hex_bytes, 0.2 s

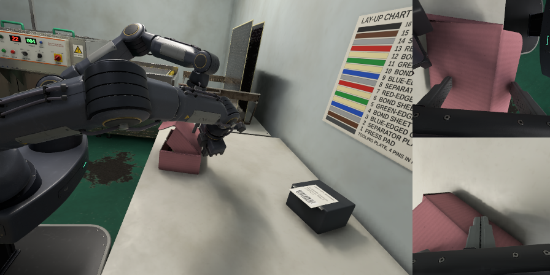R 44 341 701, -12 83 54, 41 53 -74, 0. L -56 256 731, -28 96 1, -96 -28 2, 97. Base. Camera 392, 5 37 93, 99 -14 0

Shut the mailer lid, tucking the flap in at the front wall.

8037FA7FF800800800F408037E38469327F8807245800800800
